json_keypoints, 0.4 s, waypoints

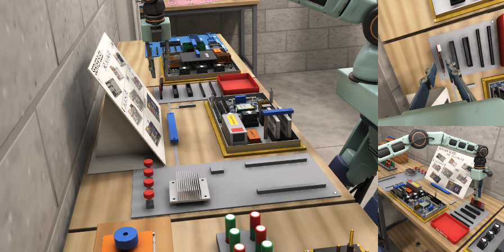R 617 -392 92, 0 -17 -98, -100 0 0, 30. Base. Camera 633 1080 511, -7 -92 -40, -99 10 -6
{"arm": {"points": [616.5, -370.7, 210.1, 641.6, -391.6, 91.9, 591.6, -391.6, 91.9]}, "base": [0.0, 0.0, 0.000]}

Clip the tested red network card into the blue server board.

{"arm": {"points": [616.3, -377.5, 172.0, 641.6, -398.2, 53.8, 591.6, -398.6, 53.8]}}
